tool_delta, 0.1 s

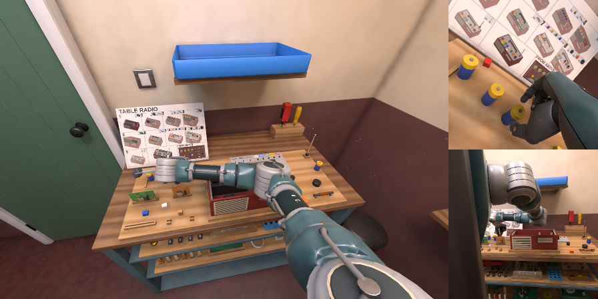R -216 559 491, -3 99 17, -16 -17 97, 23, tips 15 21 124, 15 73 126, 6 44 74, -10 40 66, -21 39 60. Base. Head -31 40. Camera 629, 0 64 77, 100 0 0

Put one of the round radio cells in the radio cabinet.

R500500507500500500501t500499500i500500500m500500500r500501499l500500500
